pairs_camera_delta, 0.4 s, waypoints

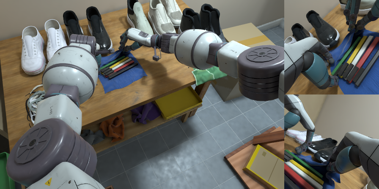R -98 -241 979, -63 26 73, -64 -70 -31, 0, tips 21 47 155, 30 62 155, 6 60 155. L -216 -136 935, -1 59 81, 20 80 -57, 43, tips 21 -26 153, 30 -89 155, 6 -90 155. Base. Camera 1495, 1 -56 -83

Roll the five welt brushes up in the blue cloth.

R: position x=+0 y=+0 z=+0 thumb thumb_x=+2 thumb_y=+21 thumb_z=-7 index index_x=-1 index_y=-9 index_z=-4 middle middle_x=+0 middle_y=-4 middle_z=-2 | L: position x=+1 y=+8 z=+9 rotation rx=-0.1 ry=+0.0 rz=+0.0 grip=-1 thumb thumb_x=+0 thumb_y=+0 thumb_z=+0 index index_x=+0 index_y=+0 index_z=+0 middle middle_x=+0 middle_y=+0 middle_z=+0
